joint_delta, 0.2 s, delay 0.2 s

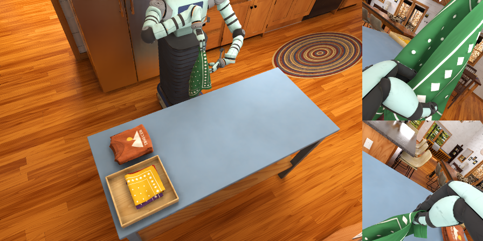R joints 88 54 -50 123 107 -139 148, 482 -121 1181, 24 6 -97, 92 -32 21, 0, tips 13 36 105, 17 44 106, 4 39 105. L joints 43 28 -45 88 125 -44 25, 441 -71 977, -53 -82 -20, -84 55 0, 20, tips 13 -23 104, 18 -55 105, 3 -56 105. Torso joints 281. Base. Camera 1439 -755 2098, -50 27 -82, 44 90 3

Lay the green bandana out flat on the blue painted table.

Rt501520492i499483493m500494497 L506474519427589385446501t500500500i500500500m500501499 B500500500
